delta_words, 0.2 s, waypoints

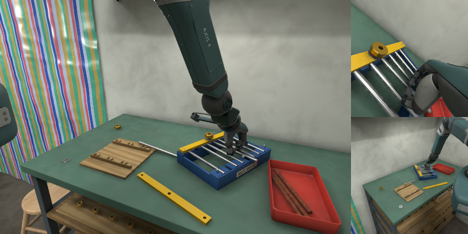R 195 356 604, 10 99 -3, 72 -5 69, 0, tips 17 36 107, 19 57 108, 6 43 74. Base. Camera 393, 0 36 93, 100 0 0

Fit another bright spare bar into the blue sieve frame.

R down 1 tipaway 0t500503498i500496498m500501499 B500500501
